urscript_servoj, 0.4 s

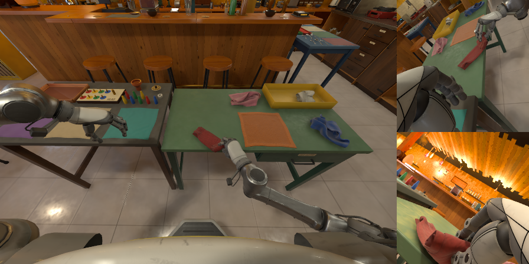R joints 5 45 -55 119 -55 -40 89, 511 -122 847, 65 23 -72, 68 25 69, 6, tips 16 38 135, 27 59 137, 6 61 136, -11 53 131. L joints 47 105 -55 138 107 -37 -20, 451 341 1003, 0 1 -100, -50 87 0, 71, tips 12 -8 134, 25 -94 136, 6 -95 135, -12 -95 131. Torso joints 720. Base. Head 0 50. Camera 130 1 1415, 64 0 -77, 0 -100 0
servoj([0.0947, 0.7822, -0.9544, 2.0708, -0.9628, -0.6925, 1.5619]) # right
rq_move(240) # right
set_thumb([0.016, 0.038, 0.135]) # right
set_index([0.027, 0.059, 0.137]) # right
set_middle([0.006, 0.061, 0.136]) # right
set_ring([-0.011, 0.053, 0.131]) # right
servoj([0.8241, 1.8394, -0.9584, 2.4040, 1.8709, -0.6518, -0.3513]) # left
rq_move(81) # left
set_thumb([0.012, -0.008, 0.134]) # left
set_index([0.025, -0.094, 0.136]) # left
set_middle([0.006, -0.095, 0.135]) # left
set_ring([-0.012, -0.095, 0.131]) # left
set_torso([0.720])
set_base([0.000, 0.000, 0.0000])
set_head([-0.0016, 0.8715])

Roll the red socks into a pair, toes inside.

servoj([0.3660, 0.8994, -1.1150, 2.2530, -0.3595, -0.9400, 1.2789]) # right
rq_move(255) # right
set_thumb([0.018, 0.059, 0.128]) # right
set_index([0.023, 0.045, 0.131]) # right
set_middle([0.006, 0.054, 0.133]) # right
set_ring([-0.011, 0.051, 0.130]) # right
servoj([0.8247, 1.8411, -0.9577, 2.4047, 1.8734, -0.6518, -0.3523]) # left
set_thumb([0.011, -0.008, 0.134]) # left
set_index([0.025, -0.095, 0.135]) # left
set_middle([0.006, -0.094, 0.135]) # left
set_base([0.000, 0.000, -0.0002])
